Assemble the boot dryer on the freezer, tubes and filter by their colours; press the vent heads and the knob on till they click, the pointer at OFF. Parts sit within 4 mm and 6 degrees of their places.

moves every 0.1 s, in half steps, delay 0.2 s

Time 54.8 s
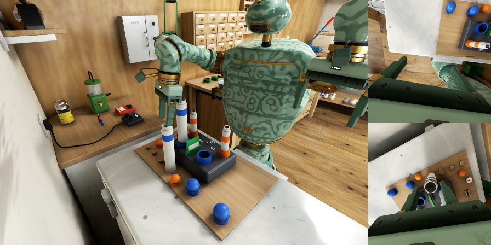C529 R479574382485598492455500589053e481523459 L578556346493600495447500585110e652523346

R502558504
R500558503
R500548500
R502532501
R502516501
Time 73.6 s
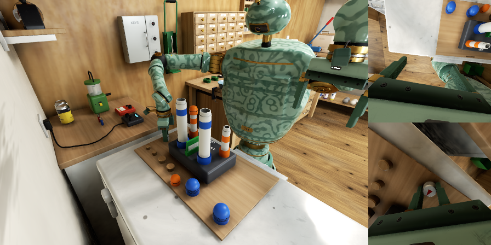C529 R472627435500600500505500600031e465547502 L578556346493600495447500585110e652523346

R504412498500496500500
R508396496500490500500
R512392491500476500500
R519394485501462498500
R530396478503452500500
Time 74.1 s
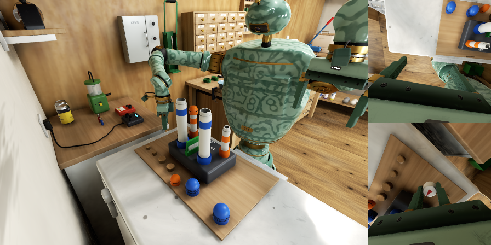C529 R472610434500600499502501600031e466539505 L578556346493600495447500585110e652523346

R539402472502448501500
R552414462500444500500
R563426455500440500500
R571434451500438500500
R575440449500436500500
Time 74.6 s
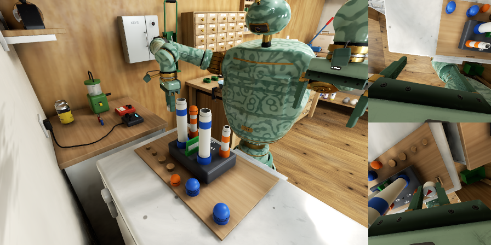C529 R483582426500600500455500589031e468527499 L578556346493600495447500585110e652523346

R581456444500436500500
R584476441500438500500
R582508440500442500500
R575536442498444499500
R561566454498448499500
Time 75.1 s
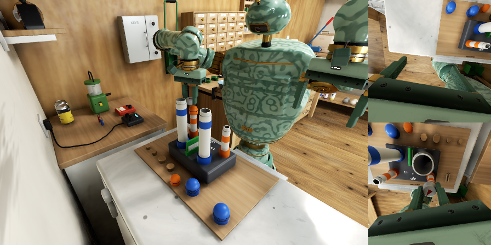C529 R504571411499600500413499550031e474519480 L578556346493600495447500585110e652523346

R544586466498454499500
R527600478498466499500
R517604485500478500500e492584471
R511596493500488500500
R504580498
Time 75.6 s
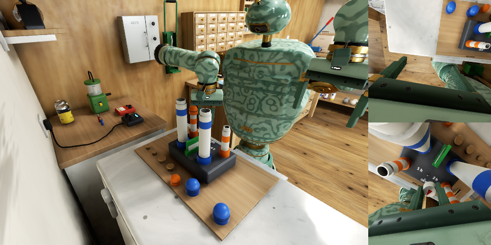C529 R516591401500600500401500511031e476532462 L578556346493600495447500585110e652523346

R502554501
R500530503
R499514502
hold
R500500500
